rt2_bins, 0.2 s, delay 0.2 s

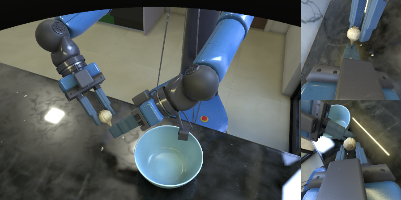R 753 -43 970, 33 69 -64, 88 -47 -6, 28. L 770 0 958, 46 -71 -54, -82 -12 -55, 2. Camera 1046 208 1422, -62 -27 -73, -39 92 -1

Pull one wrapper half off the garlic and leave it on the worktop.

0 130 130 131 128 128 128 210 128 128 128 128 128 128 254
